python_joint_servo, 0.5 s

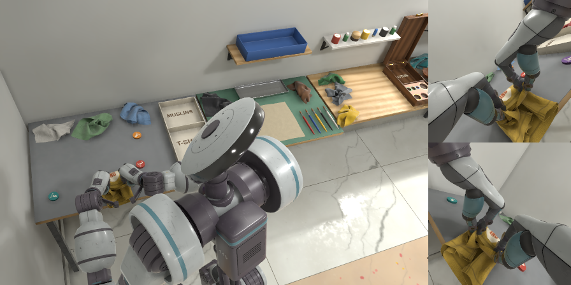R joints 45 28 -71 118 -15 -80 69, 557 55 56, 29 1 -96, 95 12 29, 0, tips 20 47 154, 30 63 155, 6 63 154. L joints 12 25 -11 118 37 -55 -16, 582 148 54, 25 -15 -96, -79 55 -29, 0, tips 19 -49 154, 31 -63 155, 6 -65 154. Torso joints 524. Base. Camera -303 412 1531, 43 -44 -78, -61 -79 10
right.servo_j([0.784, 0.487, -1.246, 2.058, -0.255, -1.390, 1.207])
right.gripper.move(0.000)
right.move_thumb(0.020, 0.047, 0.154)
right.move_index(0.030, 0.063, 0.155)
right.move_middle(0.006, 0.063, 0.154)
left.servo_j([0.211, 0.429, -0.187, 2.059, 0.648, -0.951, -0.283])
left.gripper.move(0.000)
left.move_thumb(0.019, -0.049, 0.154)
left.move_index(0.031, -0.063, 0.155)
left.move_middle(0.006, -0.065, 0.154)
torso.move(0.524)
base.move(0.000, 0.000, 0.000)

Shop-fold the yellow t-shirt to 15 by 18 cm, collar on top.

right.servo_j([0.774, 0.488, -1.250, 2.057, -0.265, -1.386, 1.212])
right.move_thumb(0.025, 0.082, 0.139)
right.move_index(0.028, 0.040, 0.145)
right.move_middle(0.007, 0.053, 0.149)
left.servo_j([0.199, 0.432, -0.186, 2.058, 0.649, -0.940, -0.287])
left.move_thumb(0.026, -0.083, 0.138)
left.move_index(0.028, -0.040, 0.144)
left.move_middle(0.007, -0.054, 0.149)
